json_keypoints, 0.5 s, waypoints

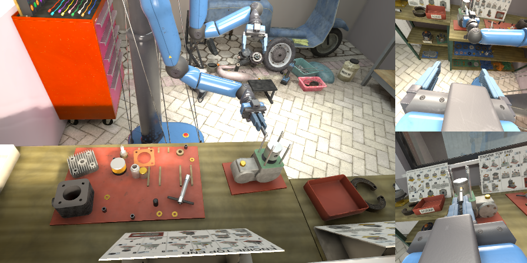R 583 -243 164, 59 -81 0, -81 -59 0, 12. L 408 189 249, 33 -77 -54, -92 -39 0, 94. Base. Camera 587 -961 803, -24 65 -72, 90 43 8
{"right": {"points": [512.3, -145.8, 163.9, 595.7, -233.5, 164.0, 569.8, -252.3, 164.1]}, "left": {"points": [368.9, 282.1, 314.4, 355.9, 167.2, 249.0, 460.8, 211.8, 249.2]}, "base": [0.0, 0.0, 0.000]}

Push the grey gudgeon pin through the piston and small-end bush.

{"right": {"points": [526.5, -165.7, 163.2, 605.2, -256.8, 163.5, 588.8, -268.8, 163.5]}, "left": {"points": [368.8, 282.1, 313.7, 355.8, 167.2, 248.4, 460.7, 211.7, 248.6]}}
